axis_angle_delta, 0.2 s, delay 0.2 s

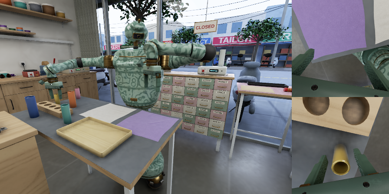R 379 -547 57, -1 -1 -100, 24 -97 1, 57. L 374 215 183, 0 -1 -100, -64 -77 1, 110. Base. Camera 1085 437 346, -90 -33 -28, -34 94 -1

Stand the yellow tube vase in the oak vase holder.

right position: -0.1 0.0 0.1; rotation: 0.06 -0.62 -0.78 0.1; gripper: 0.0
left position: 0.0 0.0 0.0
base: 0.0 0.0 0.0
